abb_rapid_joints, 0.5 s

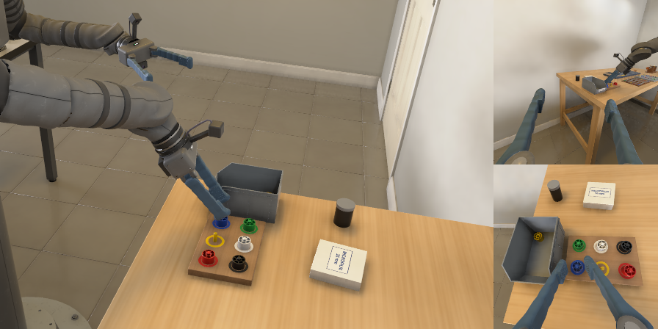R joints 90 44 -115 104 -150 61 61, 641 -216 63, 57 3 -82, 6 -100 0, 35. L joints -24 44 6 124 119 -28 112, 474 247 154, 75 -66 -7, -66 -74 -12, 124. Camera 661 -1083 690, 3 85 -52, 100 2 8
T_ROB_R: MoveAbsJ [90.4,43.7,-114.7,103.5,-150.2,61.4,61.2], vmax, fine, tool0;
T_ROB_R: g_MoveTo 35.5;
T_ROB_L: MoveAbsJ [-23.5,44.4,6.1,123.5,118.5,-28.1,112.3], vmax, fine, tool0;
T_ROB_L: g_MoveTo 124.0;

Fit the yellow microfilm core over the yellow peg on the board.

T_ROB_R: MoveAbsJ [95.1,29.1,-112.7,95.1,-146.2,76.3,62.8], vmax, fine, tool0;
